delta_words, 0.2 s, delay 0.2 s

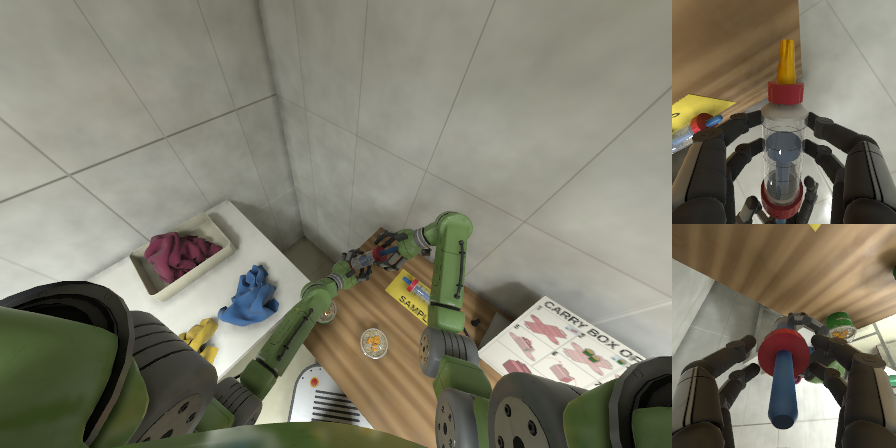R 154 674 384, -62 77 11, -12 5 -99, 61, tips 19 -38 147, 18 38 146, -18 38 147, -18 -38 147. L 95 751 395, 61 41 68, -48 -49 73, 40, tips 18 28 146, 18 -28 146, -18 -28 146, -18 28 146. Base. Camera 878, 0 80 61, 100 0 0

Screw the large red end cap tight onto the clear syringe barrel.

R right 2 up 1 near 1 tipaway 28 ccw 34 tipright 5 close 16t500509499i500488498m500487498r500513498 L right 0 close 15t500479493i501529489m501528490r502470489 B500500500
